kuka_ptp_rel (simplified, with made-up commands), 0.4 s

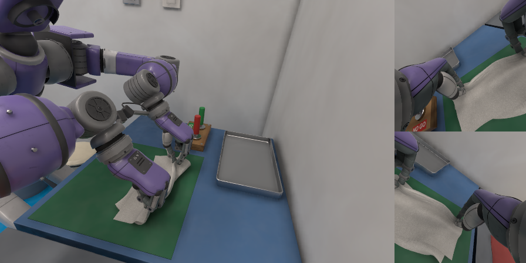R joints 126 50 -90 126 -127 82 -101, 523 -127 45, -1 0 -100, 100 -1 -1, 0, tips 16 39 124, 17 53 125, 6 45 63, -10 43 56. L joints 121 34 -86 121 47 -90 85, 525 41 45, 2 0 -100, -100 1 -2, 0, tips 16 -39 124, 17 -53 125, 7 -45 63, -10 -43 56. Torso joints 244. Base. Camera 661 -401 397, -17 86 -48, 97 24 9

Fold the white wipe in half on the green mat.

R: PTP_REL {A1 1.93, A2 0.22, A3 1.79, A4 0.74, A5 4.05, A6 1.99, A7 -0.72}
R: SET_index({index_x 0.8, index_y -1.4, index_z -0.7})
L: PTP_REL {A1 1.64, A2 -0.48, A3 2.50, A4 -0.35, A5 5.13, A6 -2.19, A7 -1.14}
